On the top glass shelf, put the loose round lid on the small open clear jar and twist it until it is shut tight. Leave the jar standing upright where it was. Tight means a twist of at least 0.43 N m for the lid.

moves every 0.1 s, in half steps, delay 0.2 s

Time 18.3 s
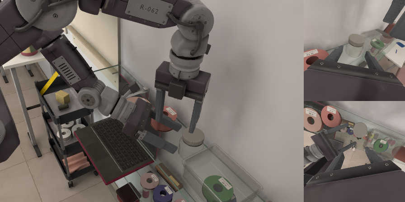C539 R523619375499600500592501460075e461540364 L527644389589540480478499402080e425572414

L479486504
L491494503
hold
hold
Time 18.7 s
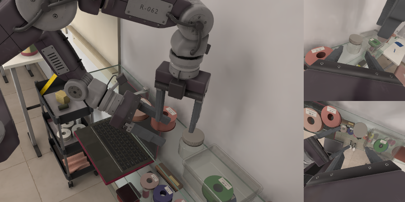C539 R523619375499600499592500460075e461540364 L521641390589540480478499402080e422563414

hold
hold
hold
hold
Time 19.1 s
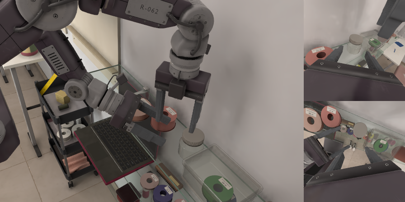C539 R523619375499600499592500460075e461540364 L521641390589540480479499402080e422562414

hold
hold
hold
hold
